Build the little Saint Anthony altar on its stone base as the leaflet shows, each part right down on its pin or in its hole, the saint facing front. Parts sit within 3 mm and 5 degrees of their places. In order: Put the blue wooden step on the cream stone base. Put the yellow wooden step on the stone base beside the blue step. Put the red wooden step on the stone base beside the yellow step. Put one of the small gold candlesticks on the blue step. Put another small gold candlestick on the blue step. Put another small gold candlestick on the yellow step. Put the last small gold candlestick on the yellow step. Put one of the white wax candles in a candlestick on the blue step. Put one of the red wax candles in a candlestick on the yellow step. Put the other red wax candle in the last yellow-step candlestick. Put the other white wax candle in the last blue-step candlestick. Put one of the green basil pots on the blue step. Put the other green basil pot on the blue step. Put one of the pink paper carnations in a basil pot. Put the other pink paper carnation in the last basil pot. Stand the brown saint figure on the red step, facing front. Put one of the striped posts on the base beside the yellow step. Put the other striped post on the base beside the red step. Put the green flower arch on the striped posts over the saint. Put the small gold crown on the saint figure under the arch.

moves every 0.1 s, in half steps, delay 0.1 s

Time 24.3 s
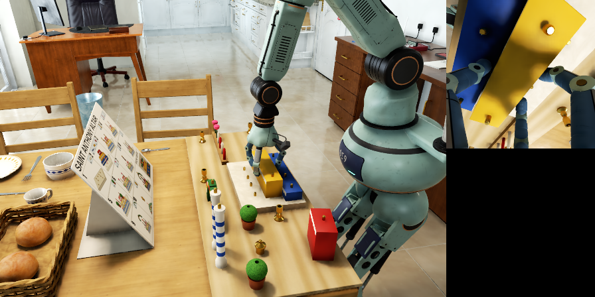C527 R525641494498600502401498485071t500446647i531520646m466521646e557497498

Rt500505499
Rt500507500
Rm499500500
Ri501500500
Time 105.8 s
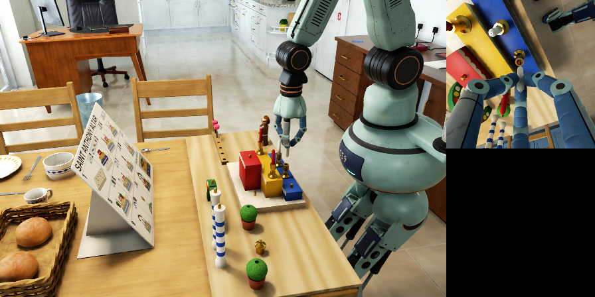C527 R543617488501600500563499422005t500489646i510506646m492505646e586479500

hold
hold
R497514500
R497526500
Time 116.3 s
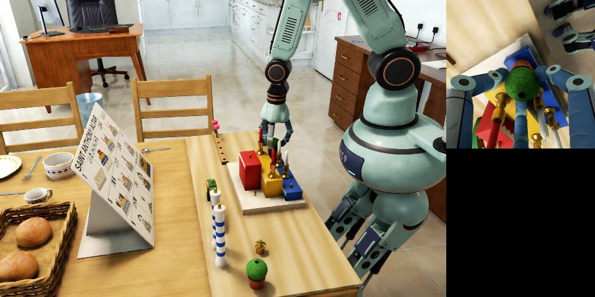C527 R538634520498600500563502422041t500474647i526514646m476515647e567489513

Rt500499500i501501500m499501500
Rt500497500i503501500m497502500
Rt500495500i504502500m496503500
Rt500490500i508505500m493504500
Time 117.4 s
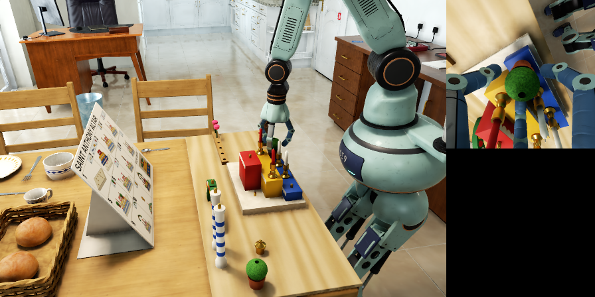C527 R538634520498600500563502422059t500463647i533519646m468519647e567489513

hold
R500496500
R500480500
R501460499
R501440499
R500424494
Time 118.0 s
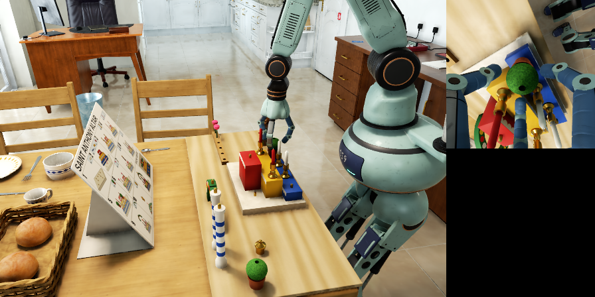C527 R538629520497600500563502422059t500463647i533519646m468519647e572486512

R494416480
R491420463
R487436439
R483454421
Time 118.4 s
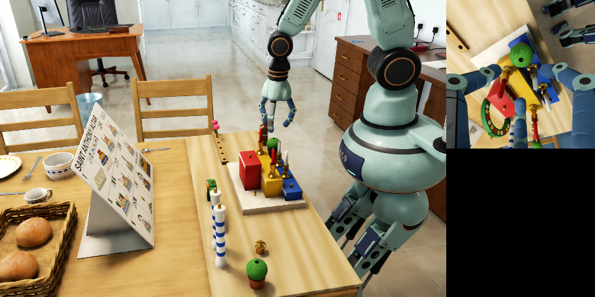C527 R537612516497600501563502422059t500463647i533519646m468519647e588478508

R480476410499500499500
R479492402
R477506398499500499500
R479516397
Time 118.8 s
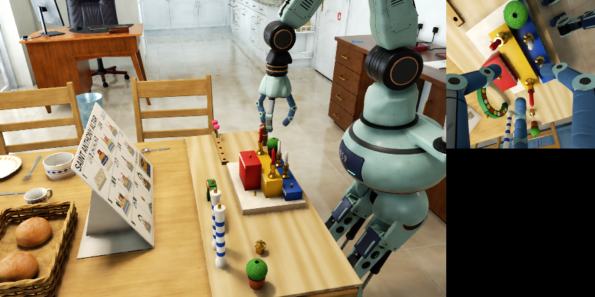C527 R533606497498600501563502422059t500463647i533519646m468519647e591478504

R480520398
R479522400
R480524398
R479524400
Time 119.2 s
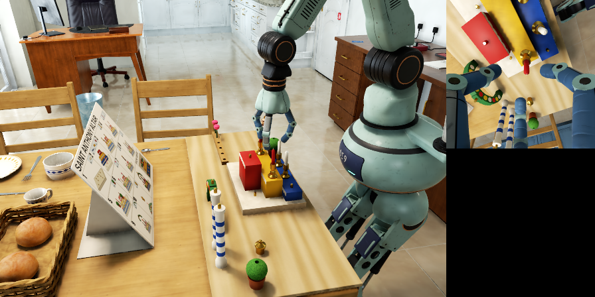C527 R528609475498600501563502422059t500463647i533519646m468519647e583481496

R479522400
R480522401
R480524401499500499500
R479524400
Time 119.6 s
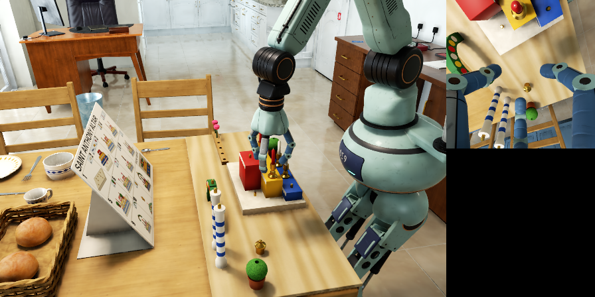C527 R523614453498600501563502422059t500463647i533519646m468519647e574488486

R480522401497500500500
R482522400
R480522401
R480522401
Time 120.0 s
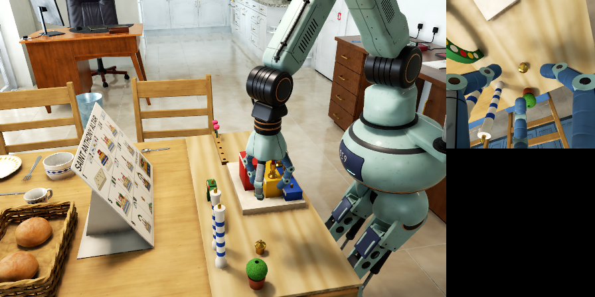C527 R519619431499600501563501422059t500463647i533519646m468519647e568497473

R480522401
R480524401
R482532408
R483540421499500499500
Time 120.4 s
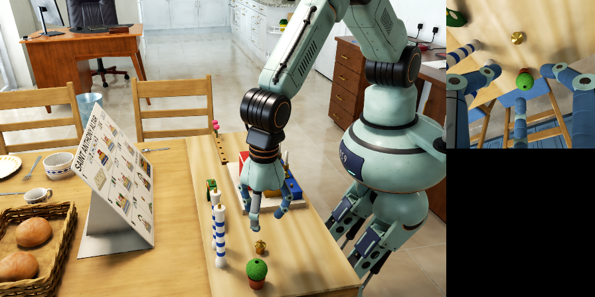C527 R515623412499600501563501422059t500463647i533519646m468519647e563509460

R490544448
R494540475
R497524492
hold
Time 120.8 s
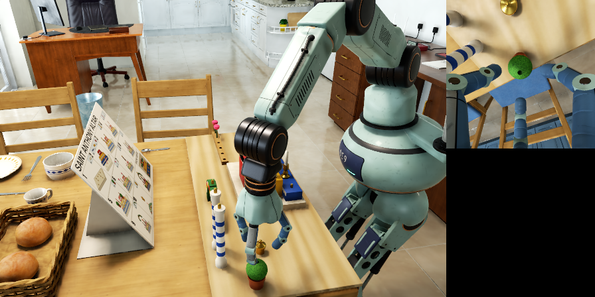C527 R512633397500600501563500422059t500463647i533519646m468519647e560522451

R500500500
hold
R500504500
R499520499
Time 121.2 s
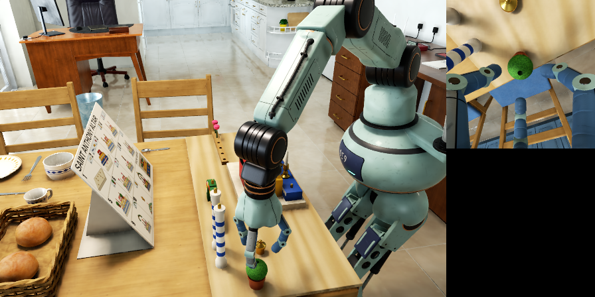C527 R512633397500600500563500422059t500463647i533519646m468519647e560522451

R500538497
R500550497499500501500
R499550499
R499540501
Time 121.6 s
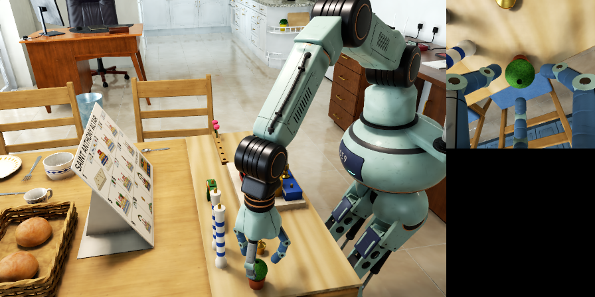C527 R511642396499600500563500422059t500463647i533519646m468519647e558527449

R500526500
R500514500
hold
hold
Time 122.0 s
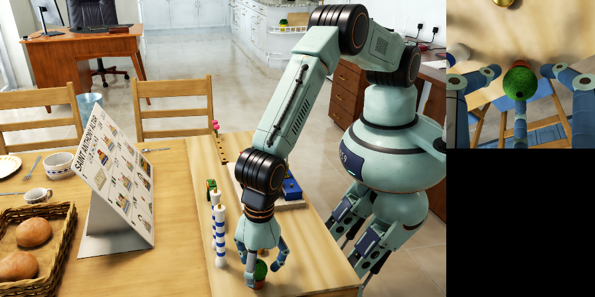C527 R511647396499600500563500422059t500463647i533519646m468519647e557531448

hold
Rt500506500i496498500m505497500
hold
Rt500506500i496498500m505497500
Rt500506500i496498500m505497500
Rt500506500i496498500m505497500
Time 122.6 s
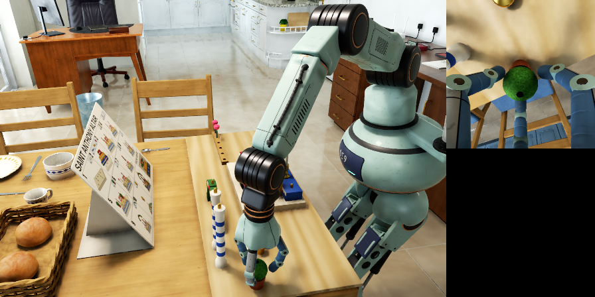C527 R511647396499600499563500422049t500469647i529517646m472516647e557531448

Rt500506500i496498500m505497500
Rt500501500i500499500m501499500
Rt500504498i496497498m505497497
Rt500507497i491495497m510494496
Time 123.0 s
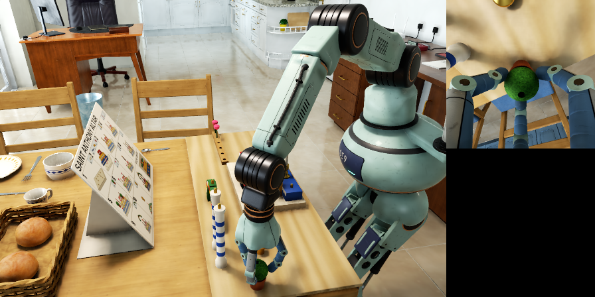C527 R511647396499600499563500422042t500473647i527516647m475515647e557531448

Rm509494496
R501488501m508495497
R501470504
R509452520
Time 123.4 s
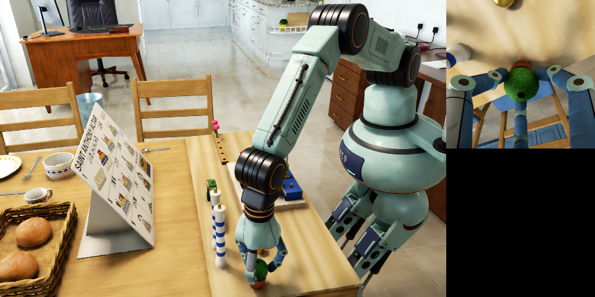C527 R511647396499600500563500422041t500473647i526515646m476514646e557530448

R518442544
R527440566
R534450579
R537458585
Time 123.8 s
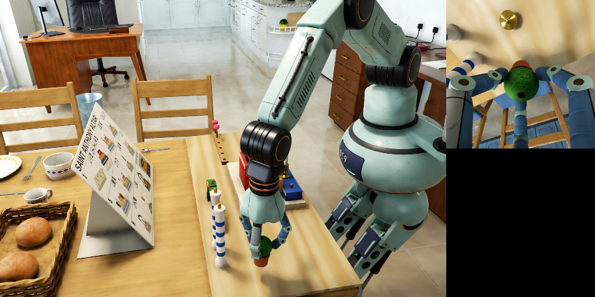C527 R514636403499600499563500422041t500473647i526515646m476514646e561516455

R538460589
R538460589
R538460589
R537460588
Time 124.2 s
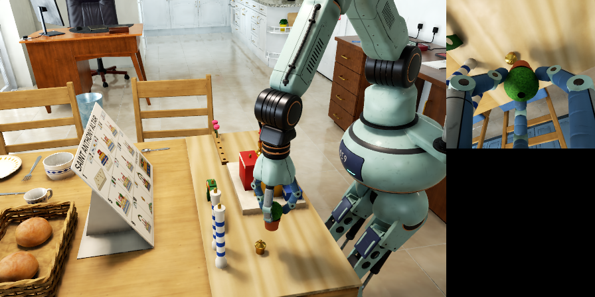C527 R522627422499600499563500422041t500473647i526515646m476514646e567500468

R535462586
R538462589
R540464590
R540470590
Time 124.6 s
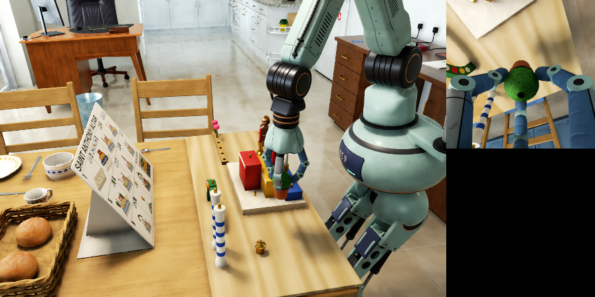C527 R532617443499600499563500422041t500473647i526515646m476514646e576488481

R538480589
R538498586
R533518575
R526540559
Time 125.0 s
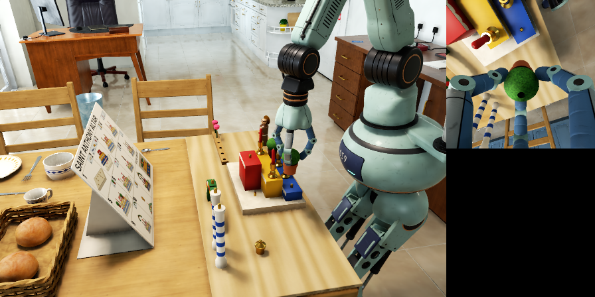C527 R541613463499600499563500422041t500473647i526515646m476514646e585481493

R516558541
R510562524
R506552511
R501534504
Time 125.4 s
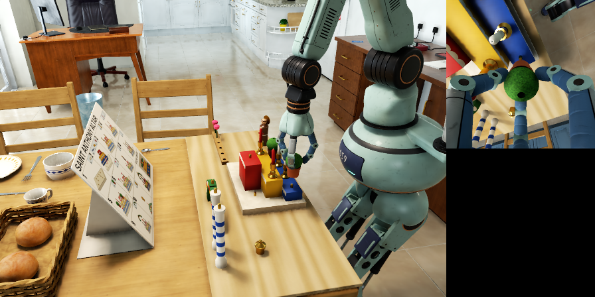C527 R545624473499600499563500422041t500473647i526515646m476514646e579484492

hold
hold
Rm507494497
hold
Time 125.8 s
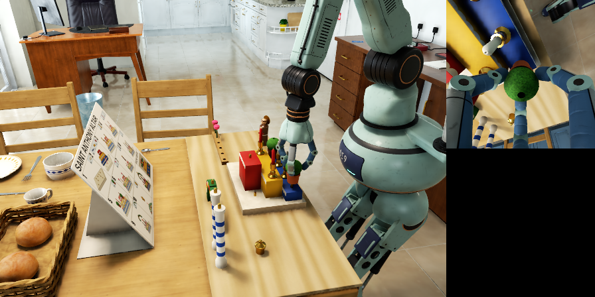C527 R545629473499600499563500422041t500473647i526515646m476514646e576486491

R499504499
R497512500
R496518501501500501500
R497518500
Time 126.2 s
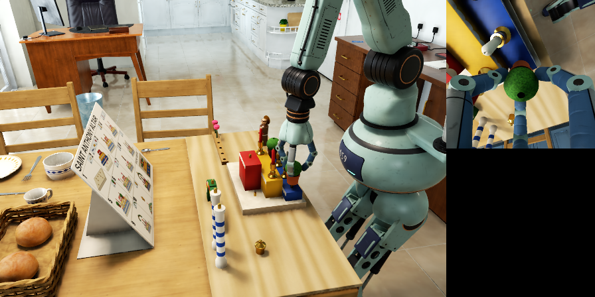C527 R545630473499600499563500422041t500473647i526515646m476513646e574487490

R499514499
R500514500i493495497
R500512500
hold
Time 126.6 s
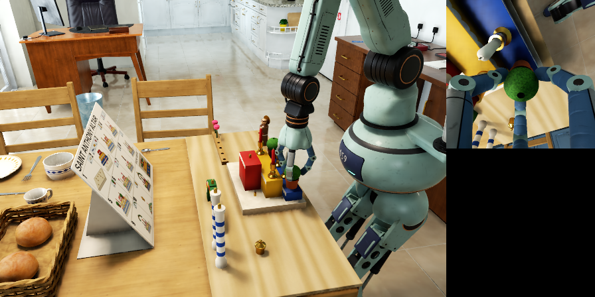C527 R545633473499600500563501422040t500473647i526515646m476513646e571489488

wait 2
Rt500505498i495496498m506496498
Rt500502500i498499500m502499500
Rt500499500i501501500m499501500
Rt500497500i503502500m497501500
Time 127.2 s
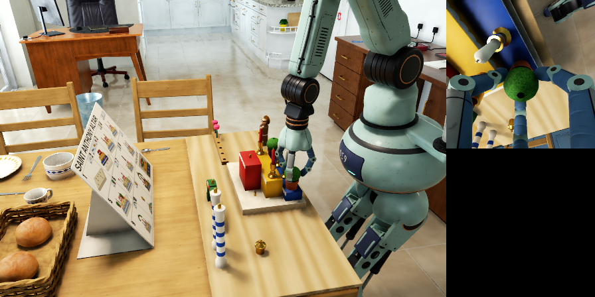C527 R545634473499600500563501422041t500473647i526515646m476514646e571489488

Rt500495500i504502500m496502500
Rt500490500i508504500m492504500
Rt500492500i504502501m494504500
Rt500496500
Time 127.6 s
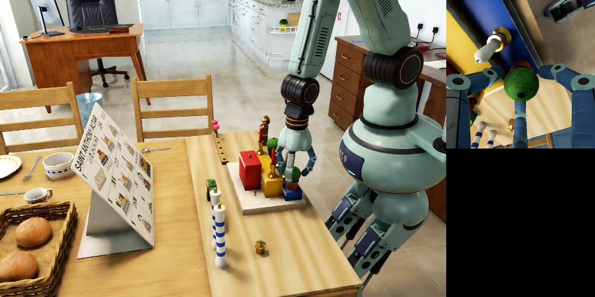C527 R545634473499600500563501422056t500465647i532518646m470517647e571489488

Rm499501500
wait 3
R500496500
R500478500
R500458500500502500500
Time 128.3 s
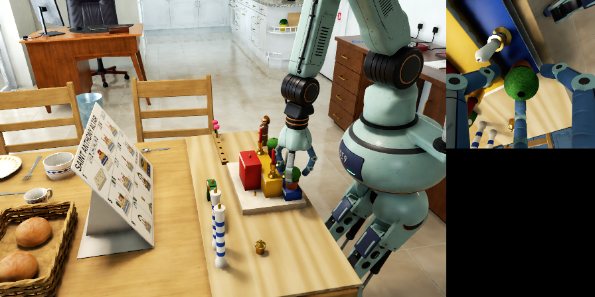C527 R545633473499600500563501422059t500463647i533519647m467519647e571489488

R500436503500508500500
R496420507500514500500
R487414521499520499500
R480418540500526497500
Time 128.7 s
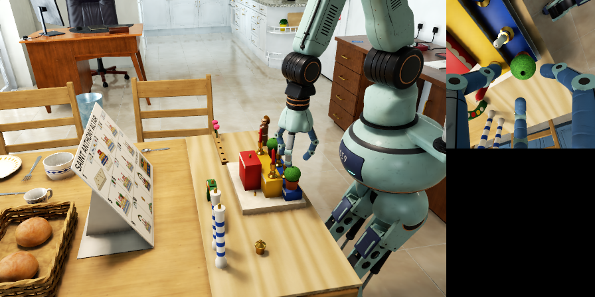C527 R544618474498600500556501417059t500463647i533519647m467519647e583482494

R469436559501528499500
R458456576500530500500
R452478588500530500500
R451494595501532499500
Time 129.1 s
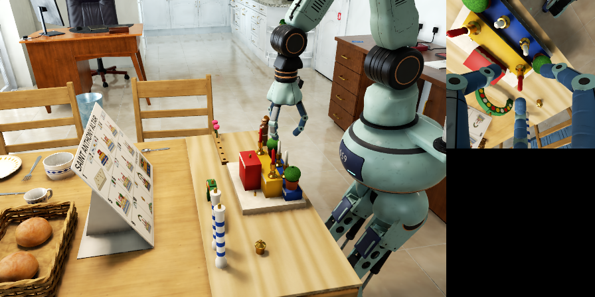C527 R536605488499600499537500407059t500463647i533519647m467519647e593477502

R449508596501532499500
R449516596501530501500
R451520595501530501500
R451522595503530500500
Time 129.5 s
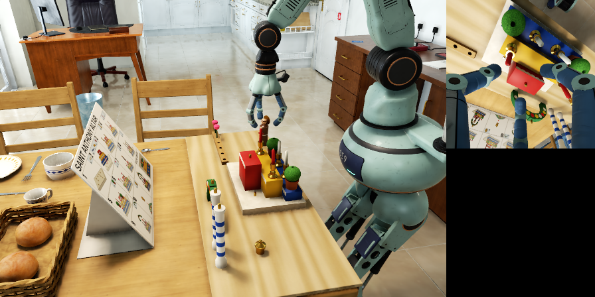C527 R526607509499600499514499401059t500463647i533519647m467519647e586479506

R449522596503532500500
R451520595501532501500
R451520595501532501500
R451522595501530501500
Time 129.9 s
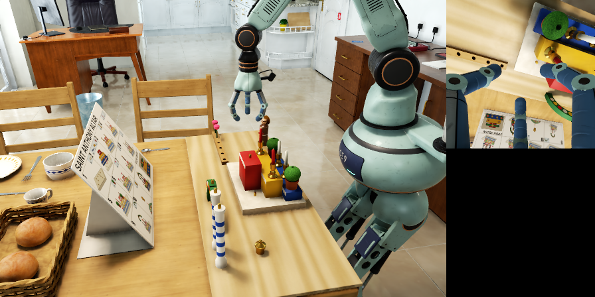C527 R515611531499600499490499400059t500463647i533519647m467519647e575484513

R451522595503530500500
R449522596503532500500
R451520595501532501500
R451522595501530501500
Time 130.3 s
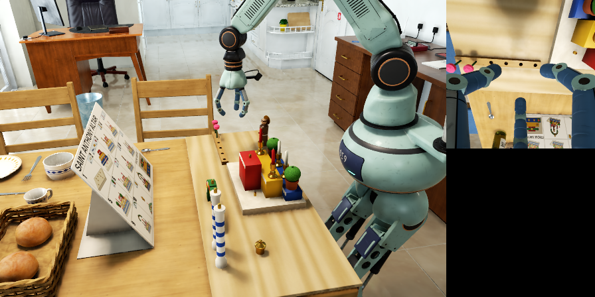C527 R505616552500600500467500406059t500463647i533519647m467519647e564493523

R452526591501530501500
R453534589501532501500
R458546579501530501500
R466558565500528500500
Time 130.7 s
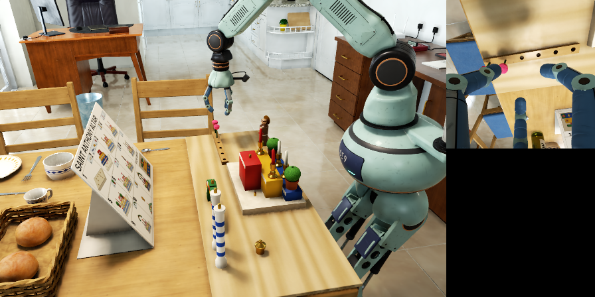C527 R495622572499600500446500416059t500463647i533519647m467519647e555504535

R479558538500522500500
R492548517501516501500
R496526504
R499508501501502501500
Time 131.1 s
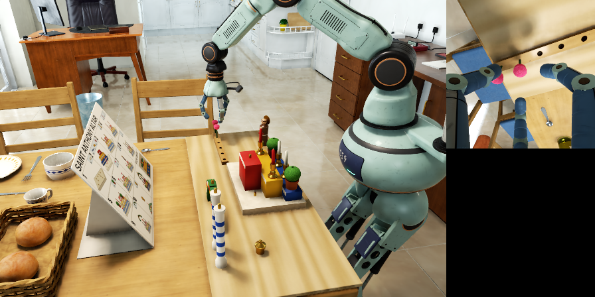C527 R491633579500600500435500424059t500463647i533519647m467519647e549516542

hold
hold
R499516499t500507500i494497500m505497500
R499532499t500503499i497498499m503499499
R500538500t500506498i492496498m507496498
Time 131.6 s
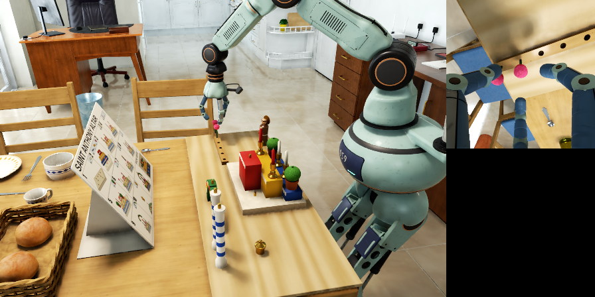C527 R491635579499600500434500425057t500464647i532518647m468518647e548517543

R499532501t500505500i495497500m504498500
R500526500t500504501
R500520500t500503501i497498501m502499501
Rt500501500i499500500m500500501
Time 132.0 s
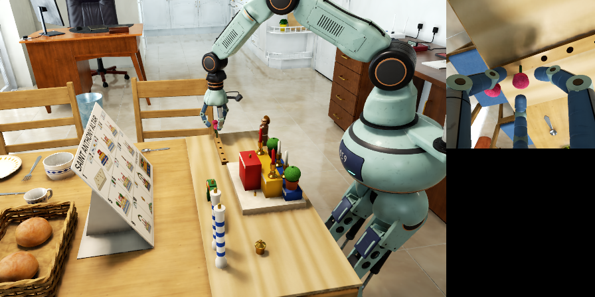C527 R491642579499600500434500425043t500471647i525515646m474515646e546521544

Rt500505498i495497498m505497498
R500500500t500502500i499499500m503498500
Rt500503499i496498499m504498499
Rt500503501i498499501m502499501
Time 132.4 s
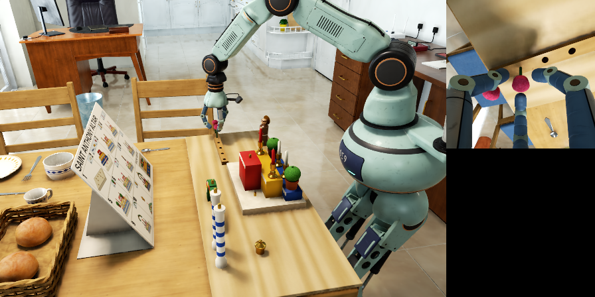C527 R491643579499600500434500425036t500475646i522513646m477513646e545522544

Rt500504501i497498501m503498501
Rt500503501i497498501m503498501
Rt500505500i496497500m504497500
Rt500506500i495497500m505497500
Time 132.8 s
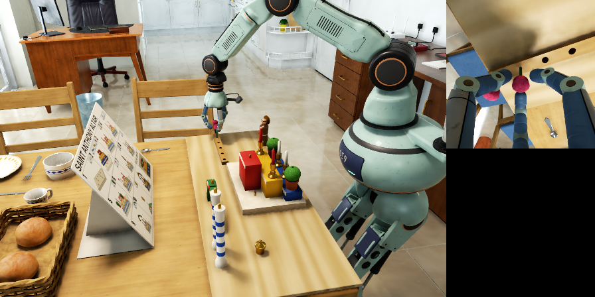C527 R491643579499600500434500425029t500478647i519511647m480512647e545522544

Rt500506500i495497500m505497500
Rt500505500i495497500m505497500
Rt500502499i497499499m503499499
R500498500t500502498i496498497m504498497
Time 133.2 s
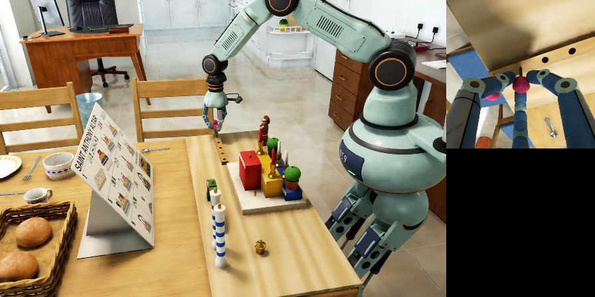C527 R491643579499600500434500425019t500484647i515509648m484509648e545522544

R500486500
R501470499i497498498m503498498
R501460496500496500500
R503454486500492500500
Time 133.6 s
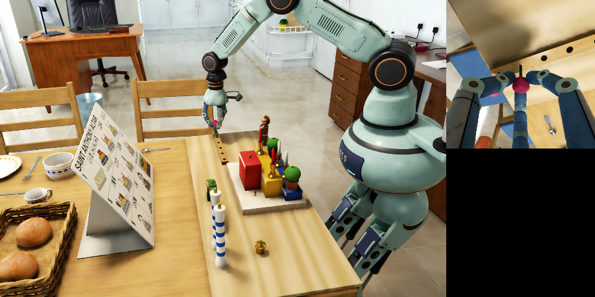C527 R491640579499600500434500425019t500483646i515508646m484509646e546520544

R508452460500486500500
R513452434500480500500
R517458415501478499500
R520466404500476497500
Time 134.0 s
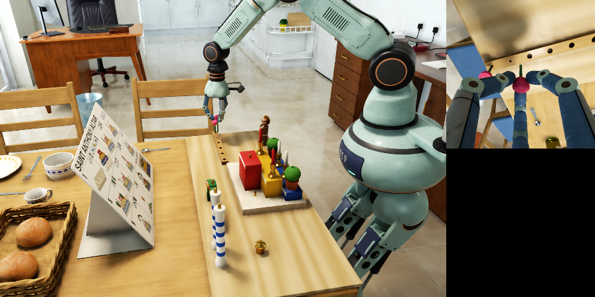C527 R492630571499600500442499419018t500484646i515508646m484509646e550511538

R520472398499476499500
R520474398499476499500
R524474400499476499500
R525474401499476499500
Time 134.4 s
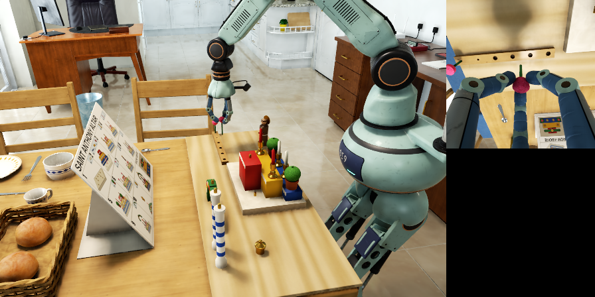C527 R496623549499600501458500409018t500484646i515508646m484509646e556500525

R532474402499476499500
R537474404499476499500
R541472405497476500500
R547472408497476500500
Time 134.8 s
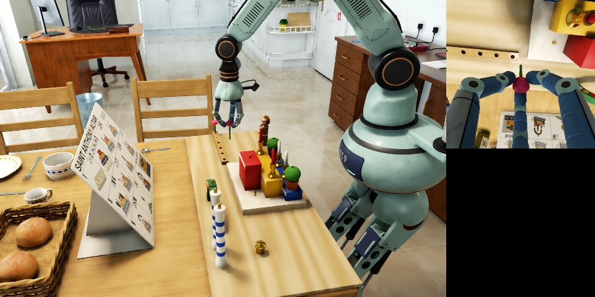C527 R503617527500600501475501403018t500484646i515508646m484509646e563492514

R552472411499476499500
R556474415499476499500
R561474419499476499500
R565474421499476499500
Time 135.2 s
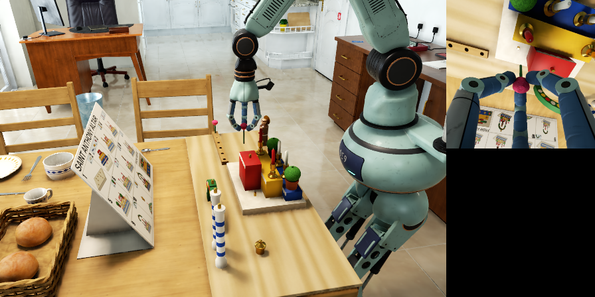C527 R514611507499600500493500400018t500484646i515508646m484509646e574485506

R569474422499476499500
R569474425499476499500
R572474425499476499500
R571478429499476499500
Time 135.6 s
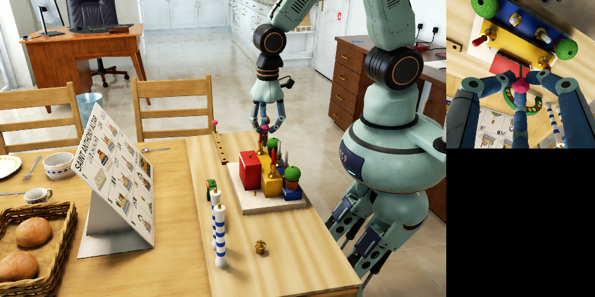C527 R529605490499600500512500401018t500484646i515508646m484509646e587479502

R565490435499478499500
R554504443499482499500
R534520463499486499500
R517528480499490499500
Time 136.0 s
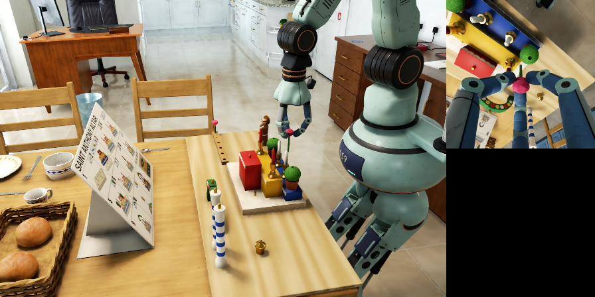C527 R543603476499600500528500404018t500484646i515508646m484509646e596476501

R507520493
hold
hold
hold
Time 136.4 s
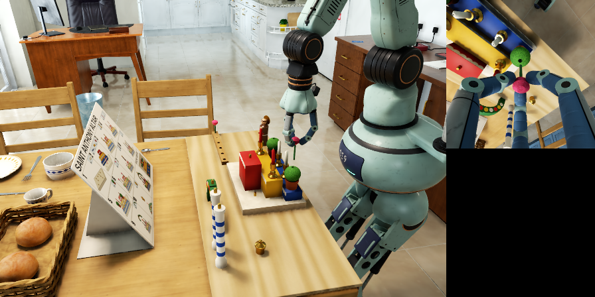C527 R545607473500600500532500405018t500484646i515508646m484509646e594477499

R497514500499500501500
R499528501t500503499i498497499m503499499
R499530501497500500500
R500526500
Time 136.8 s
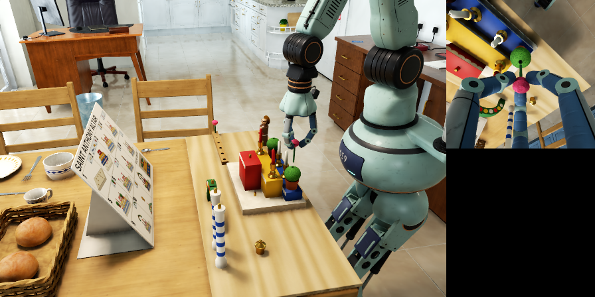C527 R545610473499600499532499405018t500484646i515508646m484509646e592478498

R501524501
R500522500
R500522500
R500522500
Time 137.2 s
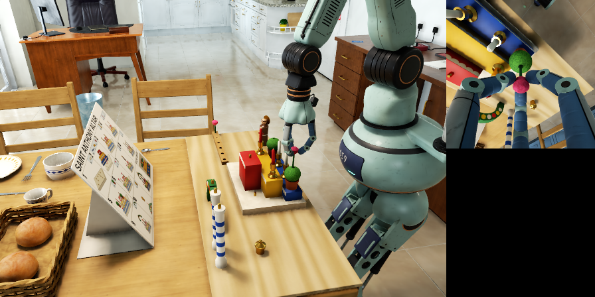C527 R545615473500600498532498405018t500484646i515508647m484509646e587480497

R500522500
R500520500
R500512500t500502499i497499499m502498499
hold
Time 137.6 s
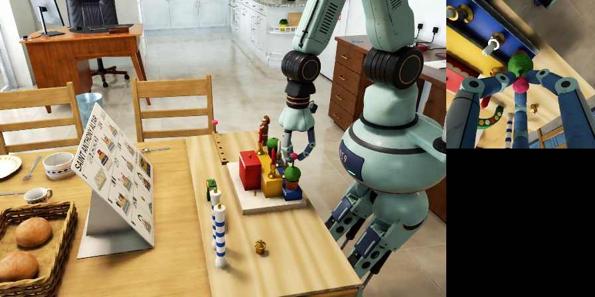C527 R545620473500600498532498405018t500484646i515508647m484509646e583482495

hold
hold
Rt500501500i499499500m501500500
Rt500499500i501500500m499501500
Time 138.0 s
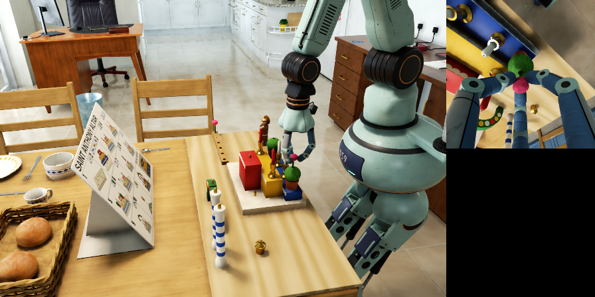C527 R545621473499600498532498405019t500484646i515508647m484509647e583482494

Rt500497500i503501500m497502500
Rt500495500i505503500m495503500
Rt500491500i507505500m494504500
hold
hold
